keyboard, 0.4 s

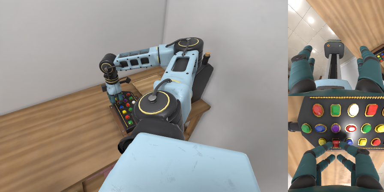R -151 481 448, -4 100 -2, 50 1 -87, 13, tips 19 -15 131, 19 15 130, -19 10 130, -19 -10 129. L -376 218 38, 0 100 0, 22 0 98, 112, tips 19 66 131, 19 -66 131, -19 -66 131, -19 66 131. Base. Head -77 44. Camera 565, 0 70 71, 100 0 0

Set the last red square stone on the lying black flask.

R> a1 x13
